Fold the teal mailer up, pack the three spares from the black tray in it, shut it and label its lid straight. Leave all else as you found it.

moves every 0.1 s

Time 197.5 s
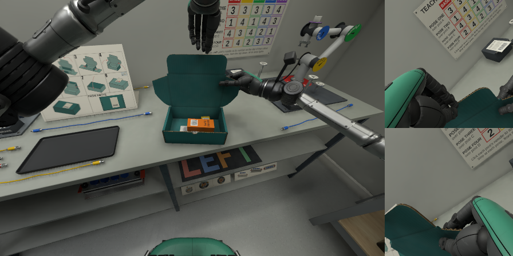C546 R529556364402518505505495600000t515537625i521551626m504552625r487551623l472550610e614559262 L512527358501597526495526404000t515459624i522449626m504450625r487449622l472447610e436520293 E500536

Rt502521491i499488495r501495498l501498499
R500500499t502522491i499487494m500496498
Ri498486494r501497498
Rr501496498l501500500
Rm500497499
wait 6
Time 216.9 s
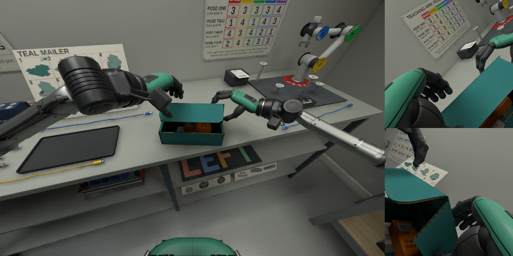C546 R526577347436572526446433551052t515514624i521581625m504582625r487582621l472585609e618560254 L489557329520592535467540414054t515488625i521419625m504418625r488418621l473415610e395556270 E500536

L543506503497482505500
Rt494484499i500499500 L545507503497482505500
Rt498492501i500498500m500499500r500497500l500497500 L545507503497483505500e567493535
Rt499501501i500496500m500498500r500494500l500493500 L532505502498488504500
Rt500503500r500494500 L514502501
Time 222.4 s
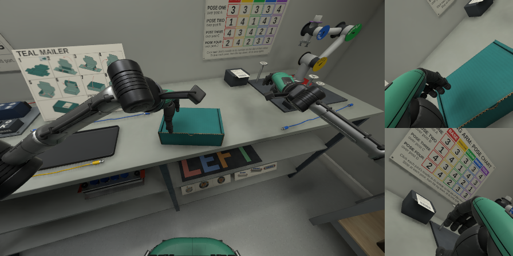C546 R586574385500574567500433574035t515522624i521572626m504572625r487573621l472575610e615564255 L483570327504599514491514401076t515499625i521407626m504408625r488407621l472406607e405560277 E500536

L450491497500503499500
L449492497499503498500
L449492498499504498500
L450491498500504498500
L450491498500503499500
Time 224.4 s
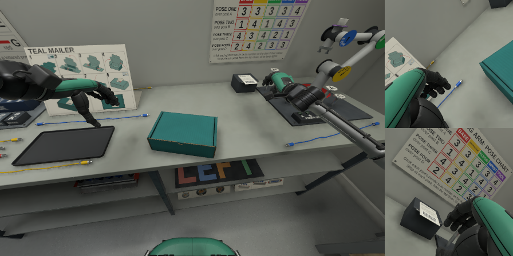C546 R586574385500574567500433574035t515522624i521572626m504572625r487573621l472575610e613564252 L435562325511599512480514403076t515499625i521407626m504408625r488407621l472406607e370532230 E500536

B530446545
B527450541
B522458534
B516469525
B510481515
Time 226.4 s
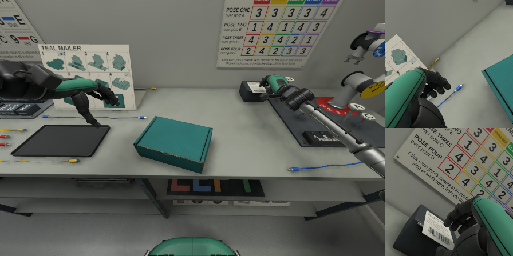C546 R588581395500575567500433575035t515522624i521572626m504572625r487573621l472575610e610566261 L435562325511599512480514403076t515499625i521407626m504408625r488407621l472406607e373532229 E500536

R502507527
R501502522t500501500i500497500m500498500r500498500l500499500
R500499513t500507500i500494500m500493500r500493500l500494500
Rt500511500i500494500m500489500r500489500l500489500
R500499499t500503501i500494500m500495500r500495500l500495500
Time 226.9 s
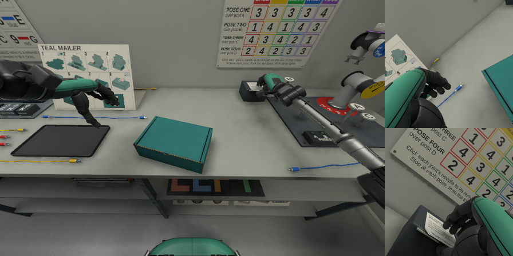C546 R588582402500574567500433574024t515525625i521566626m504563625r487564622l472566610e604565269 L435562325511599512480514403076t515499625i521407626m504408625r488407621l472406607e373532229 E500536

R501498498t500501500m500498500r500495500l501494500
R501497498t501506498i500497499m500501499r500496500l501496500
R500498498t501514496i500495498m500498499
R499498497t502521494i500492497m500496498
R499497497t502521493i500493497
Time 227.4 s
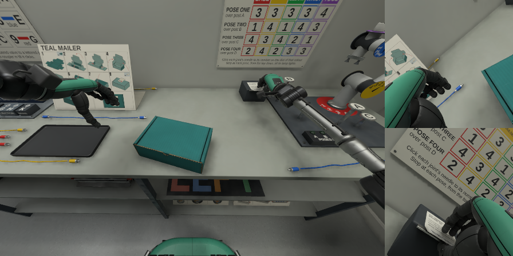C546 R588582401500575567500433575013t515530624i521557623m504561624r488560622l473562610e605566268 L435562325511599512480514403076t515499625i521407626m504408625r488407621l472406607e373532229 E500536

R500496498t502521493i500494498m500496499r500498500l500498500
R500497499t501515496i500498500l500497500
R500500500t500506498i500501501m500500501r500498500
R500499500t500499500i500505502m500502501
Rt500497501i500505502m500503501
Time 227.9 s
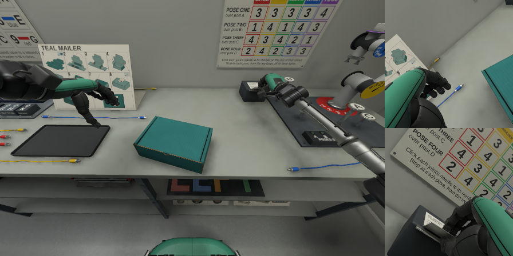C546 R588581400500574567500433574006t515537622i521557624m504559624r488557622l473559610e606566267 L435562325511599512480514403076t515499625i521407626m504408625r488407621l472406607e373532229 E500536

hold
hold
Rt500502500i500498500m500498500r500498500l500498500
R500501500t500503500
Rm500498500
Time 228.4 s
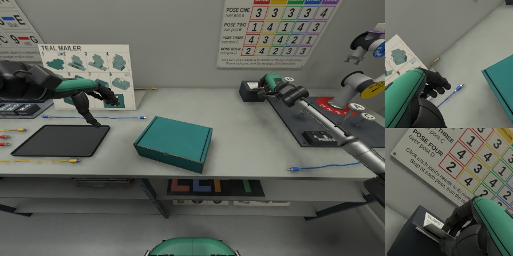C546 R588581400500574567500433574006t515537623i521557624m504559624r488556622l473557610e606566267 L435562325511599512480514403076t515499625i521407626m504408625r488407621l472406607e373532229 E500536

Rt500501500
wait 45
R500500501
R500494505
R500486511
R500481515
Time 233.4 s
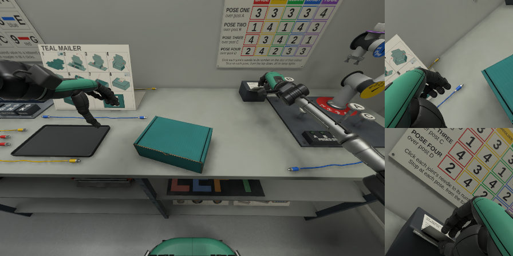C546 R588579402500575567500433575013t515529625i521556624m504559624r488555622l473557610e605564269 L435562325511599512480514403076t515499625i521407626m504408625r488407621l472406607e373532229 E500536

R501478516
R500480516t501507498i500498500m500498500r500498500l500498500
R500479514
R500480513t501507498i500495498
R500480513t501508498i500495498m500497499r500499500
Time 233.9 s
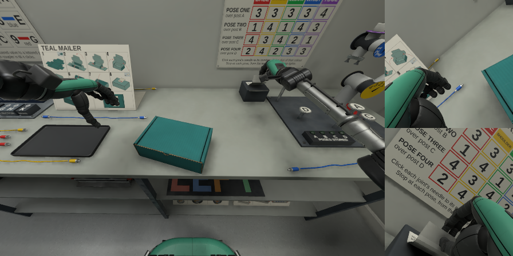C546 R588569409500574567500433574002t516539622i521555624m504557625r488554622l473555610e602557276 L435562325511599512480514403076t515499625i521407626m504408625r488407621l472406607e373532229 E500536

R500479512t500501500i500499500m500499500
R500477510r500499500
R499473506t500501500i500499500m500499500l500499500e497482507
R500468503t500503499i500498499r500499500
R501476500
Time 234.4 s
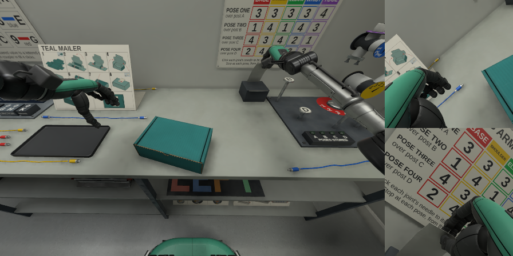C546 R588556414500574567500433574000t516541622i521554624m504556625r488552622l473554610e599548280 L435562325511599512480514403076t515499625i521407626m504408625r488407621l472406607e373532229 E500536

R500490500m500499500r500499500l500499500
Ri500498500
Rt500503499m500498499
Rt500504499i500497499
Rt500505499i500496499 B497503498
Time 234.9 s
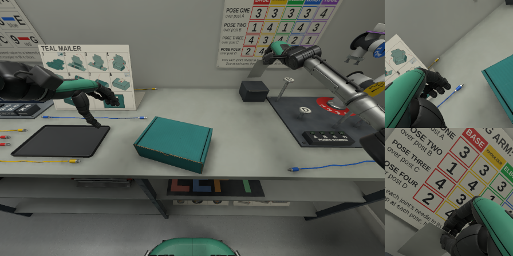C546 R588553414500574567500433574000t516541622i521553624m504555624r488552622l473553610e599547281 L435562325511599512480514403076t515499625i521407626m504408625r488407621l472406607e373532229 E500536

Rt500506499 B490510493
Rt500508497i499495498m500498499 B482518486
B476526481
Rt501509496i499493497m500496499r500498500l500498500 B470531477
Rt501509497 B466535474
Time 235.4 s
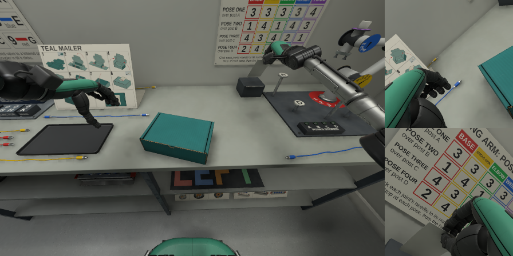C546 R588553414500574567500433574000t516542622i520553624m504555624r487551622l473553610e599547281 L435562325511599512480514403076t515499625i521407626m504408625r488407621l472406607e373532229 E500536

B465537473
Rt501510497 B466537473
Rt501510496i500492497 B469533475
B473528479
Rm501496498 B479521484
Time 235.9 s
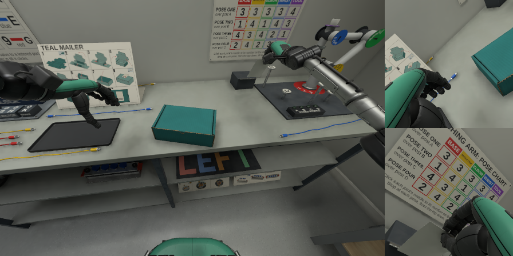C545 R588553414500574567500433574000t516543622i521553624m504554625r488550622l473551610e600547281 L435562325511599512480514403076t515499625i521407626m504408625r488407621l472406607e374532230 E500536

B487513490
hold
hold
R502503502
hold
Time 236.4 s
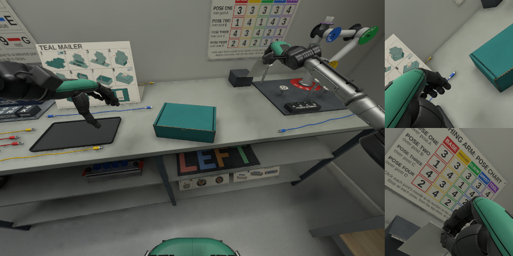C546 R588554414500574567500433574000t516543622i521553624m505554625r488550622l473551610e599547280 L435562325511599511480513403076t515499625i521407626m504408625r488407621l472406607e373532229 E500536

hold
hold
hold
hold
R482501488501501500500
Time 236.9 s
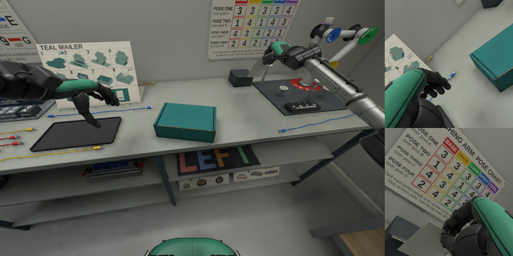C546 R588553414500574567500433574000t516543622i521553624m505554625r488550622l473551610e599547281 L435562325511599512480514403076t515499625i521407626m504408625r488407621l472406607e373532229 E500536

R462500475502502500500
R453499468503503499500t501511496i499491497
R454498468504503499500t502513494i499490496m500495498
R454499469504503500500t502514494
R453500470503503500500t502515494i499490496r500499500
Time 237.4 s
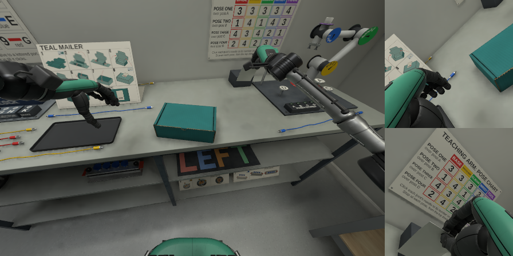C546 R567553399504570571503429570000t516543622i521553625m504554625r488550622l473551610e602559274 L435562325511599512480514403076t515499625i521407626m504408625r488407621l472406607e373532229 E500536

R452500469503503500500e494514498
R453500469503503499500i499489496l500499500
R453500469503502499500
R452500469503502500500
R452500469503503500500
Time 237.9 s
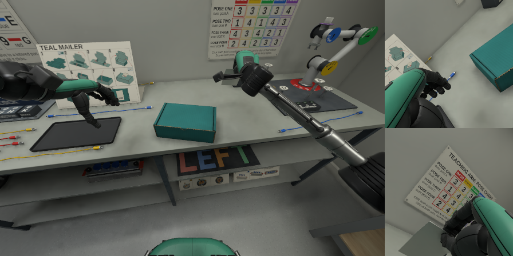C546 R543553383508566574506425566000t516543622i520553625m504554625r487549622l472551610e597567274 L435562325511599512480514403076t515499625i521407626m504408625r488407621l472406607e373532229 E500536

R453500469503503500500e478512508
R453500468503503499500e477510509
R453500468503503499500e473510510
R452500469503503500500e469510510
R452500469503502500500
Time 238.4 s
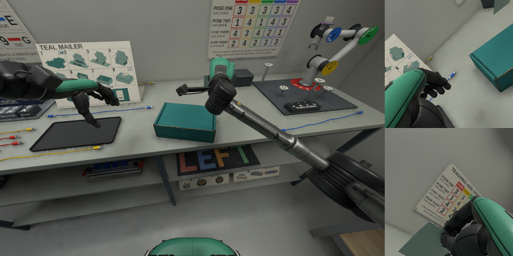C546 R520553367512562577509422561000t516543622i520553625m504554625r487549622l472551610e584573279 L435562325511599512480514403076t515499625i521407626m504408625r488407621l472406607e373532229 E500536

R453500469503502499500
R455502469502503499500
R461512473502503500500e468507503
R469521479502502500500e477508499
R483517489
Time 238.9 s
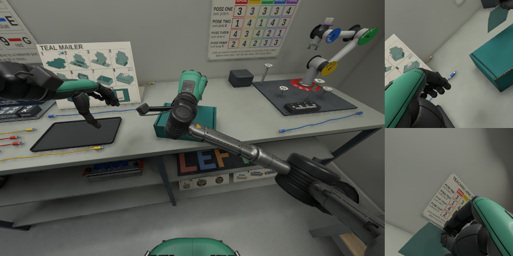C546 R499558353516558580511419557000t516543622i520553625m504554625r488549622l472551610e568577281 L435562325511599512480514403076t515499625i521407626m504408625r488407621l472406607e373532229 E500536

R494507496
hold
Ri500488495
R500501500501500500500
R499507498505498499500
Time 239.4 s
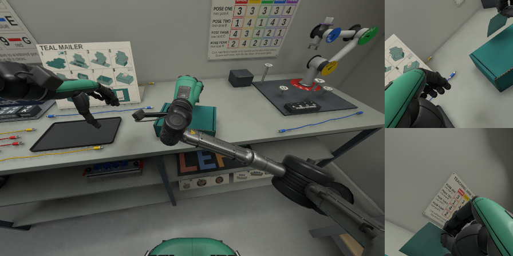C546 R497560352516558580511418557000t516543623i520553625m504554625r488549622l472550610e567578280 L435562325511599512480514403076t515499625i521407626m504408625r488407621l472406607e373532229 E500536

R497514497508496498500
R498515497507496499500
R499513498
R499514494
R498517490
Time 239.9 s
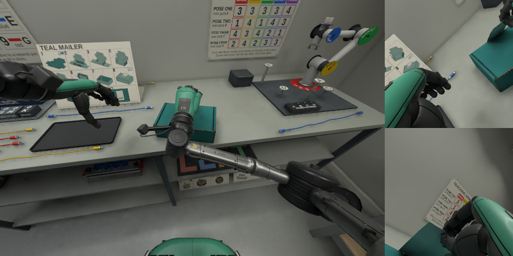C546 R496566351513551585508414550000t516543623i520553625m504554625r488549622l472550610e570581277 L435562325511599512480514403076t515499625i521407626m504408625r488407621l472406607e373532229 E500536

R498519487
R498519487e502506495
R499519488
R499519489
R499519490
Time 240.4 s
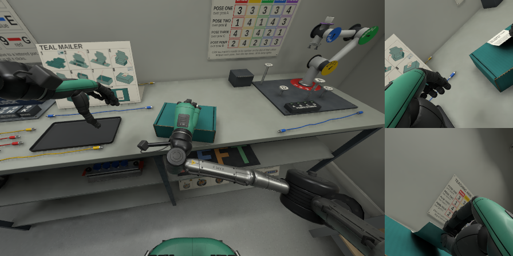C546 R495576344513551585508414550000t516543623i520553625m504554625r488549622l472550610e571585274 L435562325511599512480514403076t515499625i521407626m504408625r488407621l472406607e373532229 E500536

R499518493499500500500t501512495i500491496m500497499
R500510498492500501500t500504499i500497499m500499500
R500502503485499502500t500499500i500501500m500501500l500501500
R501497506481499503500t500499500i500501500r500500499l500502500e496496505
R501496507480500503500t500499500i500502500m500502500r500501499l500503500e494495506
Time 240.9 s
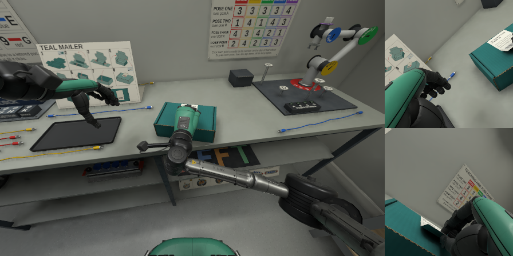C546 R495581344511565575509424564000t516540623i520554625m504554625r487550622l473551610e570586273 L435562325511599512480514403076t515499625i521407626m504408625r488407621l472406607e373532229 E500536

R501496506480500503500t500498500i500503500m500503500r500502500l500503500e491495506
R501496506480499503500t500494500i500507500m500507500r500508501l500505500e490496506
R501497506480499503500t499488500i500510500m500509500r499517501l501510500e489495507
R501497506480500503500t499486500r501512500l499512500
R501498506481500503500t499488501r501506499l500509500
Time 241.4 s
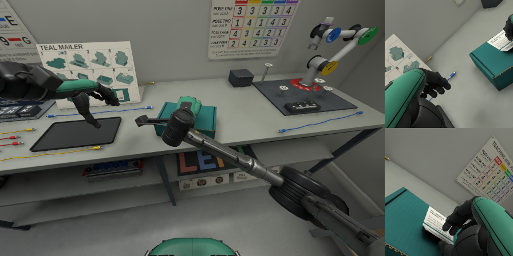C546 R495581346507588547512452587019t515529623i520564625m504564625r487566623l473563610e565583276 L435562325511599512480514403076t515499625i521407626m504408625r488407621l472406607e373532229 E500536

R501498505481500503500t499492501i501501500l500505500
R501499504481500503500
R501501504480500503500e487490509
R501502504480500503500e493484513
R501501504481500503500t500501500e498477517
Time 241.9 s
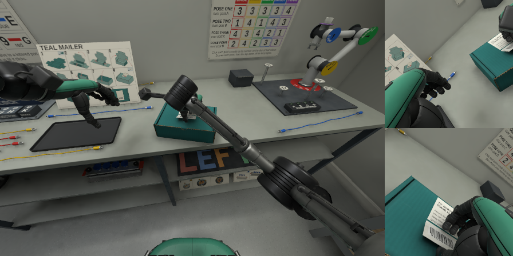C546 R495582347502599514513486598028t515522624i521565625m504565625r488566622l473567610e558579281 L435562325511599512480514403076t515499625i521407626m504408625r488407621l472406607e373532229 E500536

R501502504481500503500t500502500e501475517
R501502503482500502500t500501500i500503500m500503500r500502500l500503500e502476515
R501502501488500501500e503483510
R501501498t500498500i500506500m500505500r500505500l500505500
R500501496i500507501e506496502
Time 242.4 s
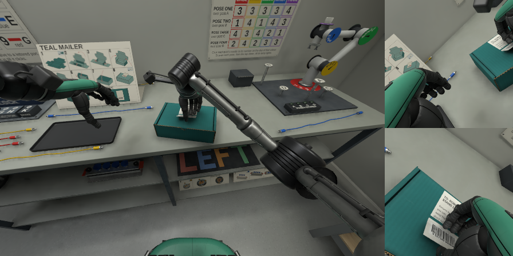C546 R495582347499599489513511599029t515523624i521567625m504568625r488569622l473571610e559569287 L435562325511599512480514403076t515499625i521407626m504408625r488407621l472406607e373532229 E500536

R500501496t500495501i499508501m500504501r500504500l500504500e507496502
R500502497t500497500i499509501m500504500r500503500l500504500e507495502
R500502497i499509501r500503500e506496501
R501502497500501500500t500498500i500511501m500505500r500504500l500504500e506496501
R501502497t500499500i500509500m500503500e505497501
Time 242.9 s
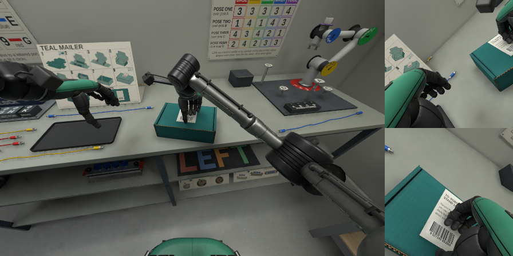C546 R495582345499599490513510599041t515519624i521574625m504574625r488575622l473577610e562566289 L435562325511599512480514403076t515499625i521407626m504408625r488407621l472406607e373532229 E500536

R500502498t500496500i500512500m500505500r500505500l500505500e505496502
R500502498t501498500i500509500m500502500r500502500l500502500e505496502
R500502498t501494500i500512500m500505500r500505500l500505500e505495502
R501502498i500510500e505496501
R501502498i500510500e503498500
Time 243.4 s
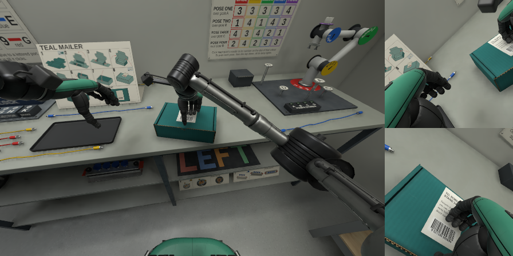C546 R495581343498599490513510599055t515513624i521584625m504581625r488581622l472584610e564563290 L435562325511599512480514403076t515499625i521407626m504408625r488407621l472406607e373532229 E500536

Rt500499500i500507500
Ri500504500
hold
R500503500i501502500
R499503493i501501500e504498501
R498503486i501500500e508495501
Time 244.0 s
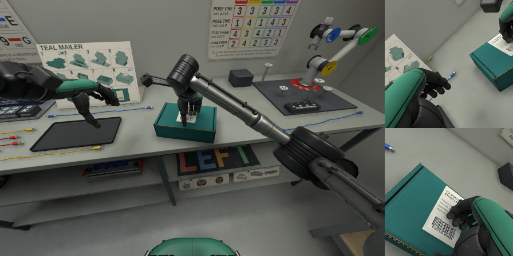C546 R495581341498600490513510599059t515512624i521590625m504582625r488582622l472584610e565563290 L435562325511599512480514403076t515499625i521407626m504408625r488407621l472406607e373532229 E500536

R497503481i500496500e507498500
R497503479i500493500
R497503479i500493500
R497503481i500493500
R498503488i500494500
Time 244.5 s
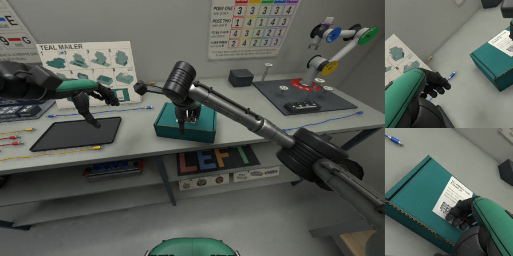C546 R494582332498600490513510599056t515512624i521583625m504582625r488582622l472584610e567563289 L435562325511599512480514403076t515499625i521407626m504408625r488407621l472406607e373532229 E500536

R499502496i499495501
R501501509i499497501
R503501519
R504501525i500502500
R504501527i500505500
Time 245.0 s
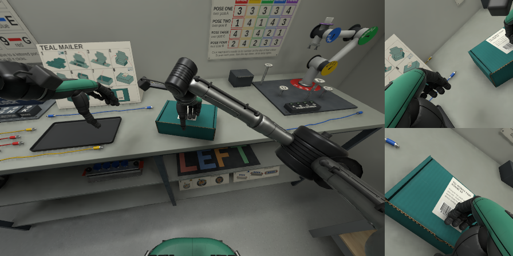C546 R494582339499599489513511599052t515512624i521576625m504581625r488582622l472584610e567562290 L435562325511599512480514403076t515499625i521407626m504408625r488407621l472406607e373532229 E500536

R504501527i500506500
R504501527i500507500m500501501e500487505
R504501527i501507500e502483506
R505501527i501507501e500485505
R504501527i501506500m500502500
